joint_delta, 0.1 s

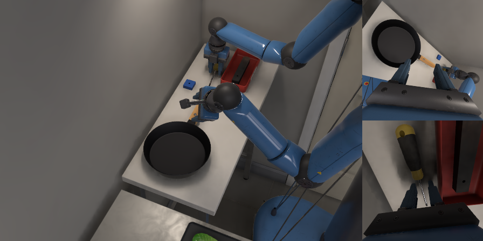R joints 29 17 75 0 -93 -105, 484 -442 29, 0 0 -100, -97 24 0, 30. L joints -20 11 120 18 -97 -144, 516 -13 262, 39 -47 -79, 4 -85 52, 60. Torso joints 845. Camera 429 885 1279, 10 -64 -77, -99 -13 -2

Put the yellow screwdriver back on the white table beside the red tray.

R500500561500438500500
